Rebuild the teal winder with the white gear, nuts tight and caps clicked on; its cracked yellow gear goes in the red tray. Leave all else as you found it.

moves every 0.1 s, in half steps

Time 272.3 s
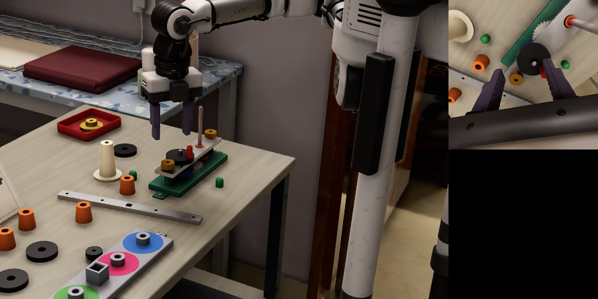C525 R478654590500600500588500547047e558591631

R462500501500462502500
R460500501500462500500
R460504501500462500500
R460508501500464500500
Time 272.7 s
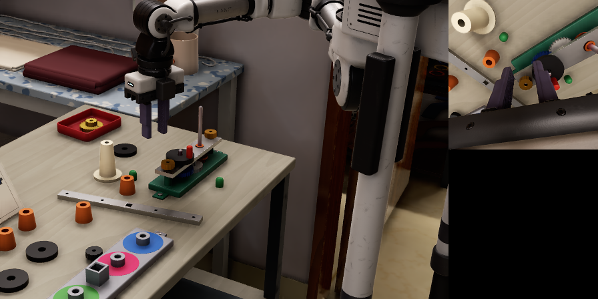C525 R469655590500600500572500569028e550592631

R460526501500464502500
R462546501500464502500e466536497
R468566501500470500500
R474574500500476500500
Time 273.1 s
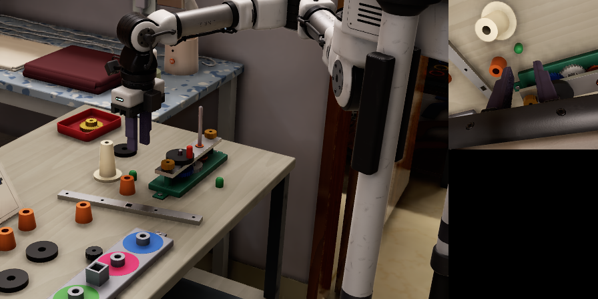C525 R462663590500600499553500585028e543599630

R484562499500486502500
R492542501500494502500
R498520500
hold
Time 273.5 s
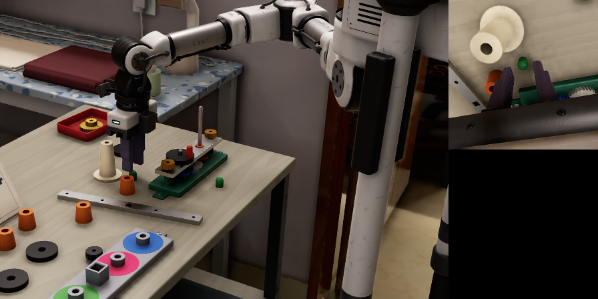C525 R460673590500600499547501588028e541604630

hold
hold
R500486500502504500500
R500474500502510500500
R500464500500520500500
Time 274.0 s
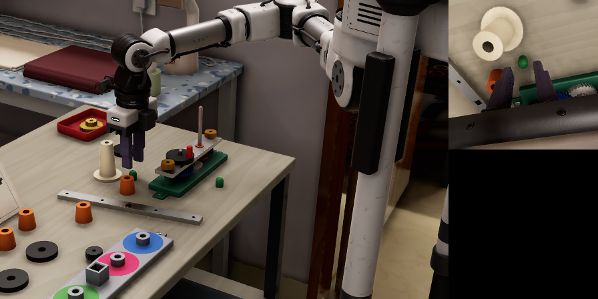C525 R460671590500600500550500587028e541602630

R500466500498528500500
R500478500500534500500
R500498500500536500500
R500524498500538500500
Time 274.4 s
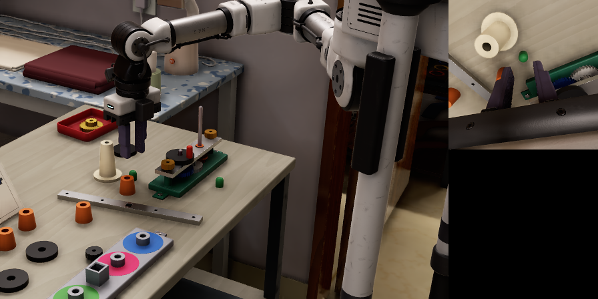C525 R460666590500600500568500573028e541599630

R500544500500536500500
R500552500500530500500
R500550498498524500500
R500540498498514500500
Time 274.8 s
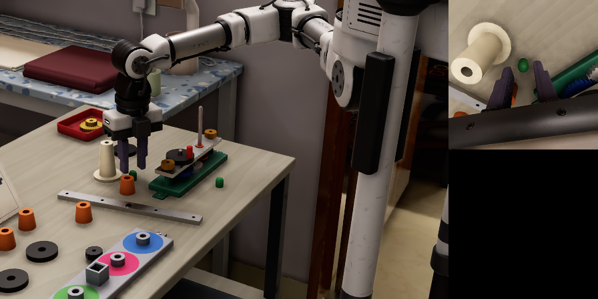C525 R460676590500600500583500556028e540604629

R500528500500506500500
R500514500
hold
hold
R500500500500500500472
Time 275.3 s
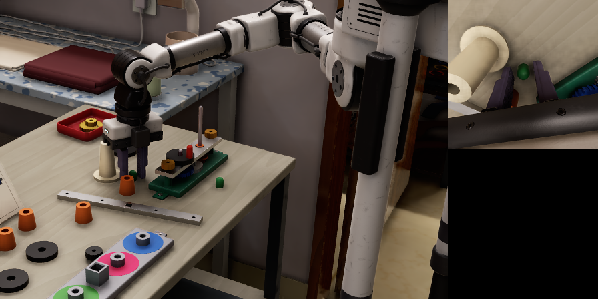C525 R460680590500600500585500553028e540606629

hold
hold
hold
hold
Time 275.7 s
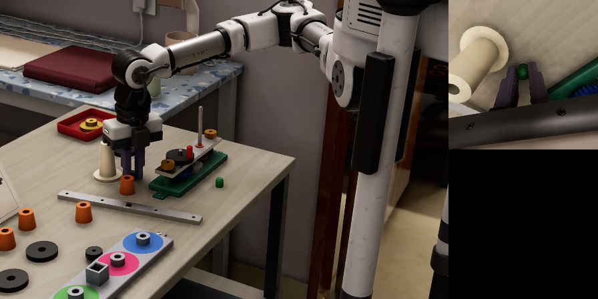C525 R460680590500600500585500553015e540606629

hold
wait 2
R500486500
R502468502
R506442502500498500500
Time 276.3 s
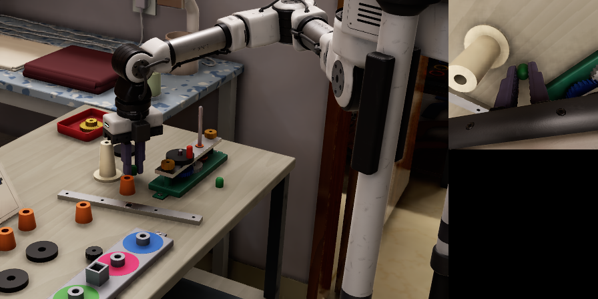C525 R460675590500600500585500553015e541605629

R514420499500494500500e518464505
R534410499500486500500e537458507
R556414500500478500500e553460508
R574436498502470498500
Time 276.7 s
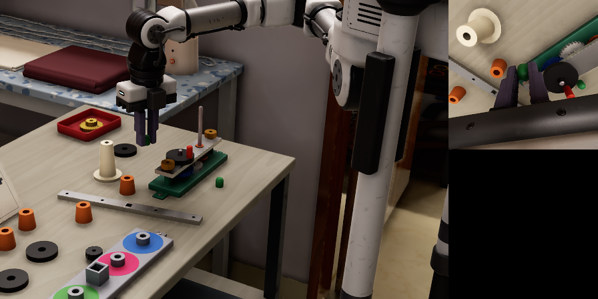C525 R468657590499600500578501563015e548596631

R582462499502466498500
R574492498500468498500
R558512499498476498500
R534526499500484500500
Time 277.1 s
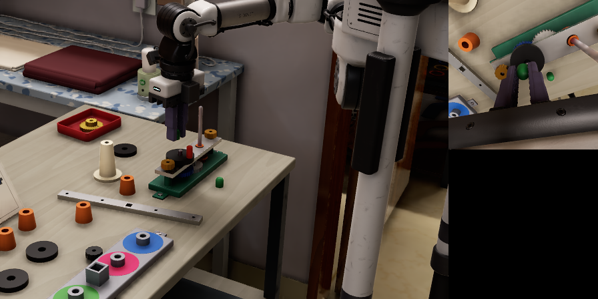C525 R482656589500600500563500578015e561595632

R516530499500492500500
R506520498
hold
hold
hold
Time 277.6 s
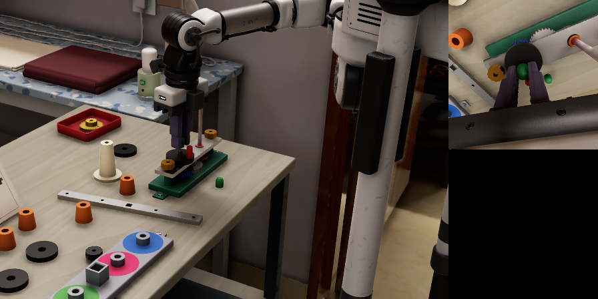C525 R483660589500600500561500579015e563597632

R500508500
R500514500
R500518500
R500520500
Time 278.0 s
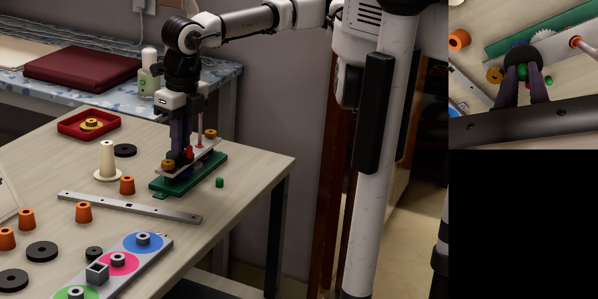C525 R483662589500600500561500579015e563598632

R500520500
R500520500
R500522500
R500528500
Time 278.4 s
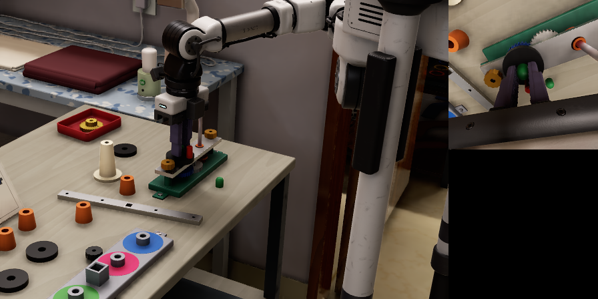C525 R484664589499600500561500579015e563599632

hold
hold
hold
hold
R500516500
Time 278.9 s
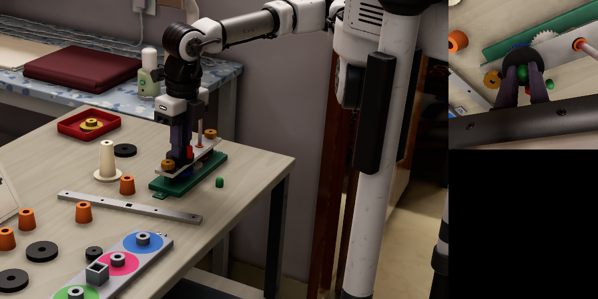C525 R484665589499600501561500579015e563599632

R500510500
R500502500
R500496500
hold
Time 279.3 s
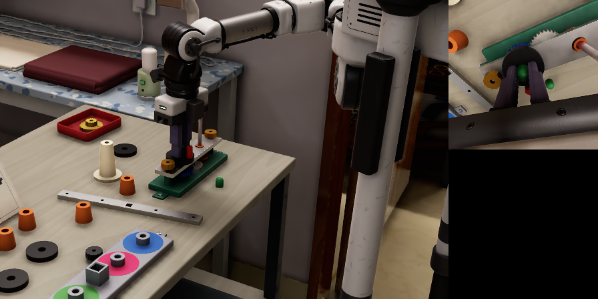C525 R484665589500600500561500579015e563599632

hold
R500496500500500500513
hold
hold
hold
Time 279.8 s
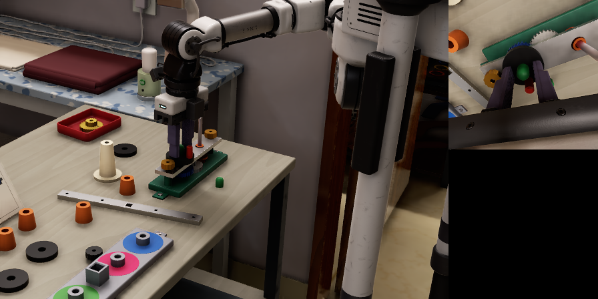C525 R484664589500600500561500579028e563598632

R500500500
hold
hold
R500486500
R498472500
